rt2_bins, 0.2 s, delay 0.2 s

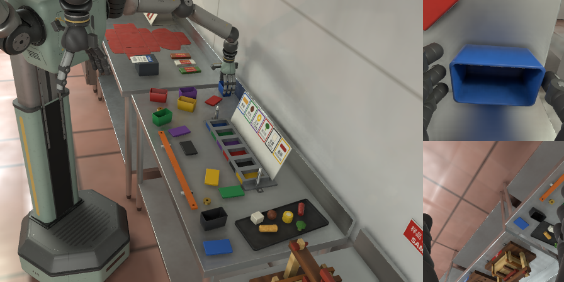R 455 -310 549, 0 0 -100, 0 100 0, 126, tips 0 -75 145, 23 74 147, 0 74 147, -23 74 147. L 371 771 46, 0 1 -100, -74 67 0, 98, tips 0 59 145, 23 -57 146, 0 -57 146, -23 -57 146. Base. Camera 1215 -1037 1101, -36 73 -58, 86 50 11

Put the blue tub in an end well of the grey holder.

0 128 128 128 128 128 128 0 128 128 128 128 128 128 128 128 128 128 128 128 128 128 128 128 128 128 57 128 128 128 128 128 128 128 128 128 128 128 128 128 128 128
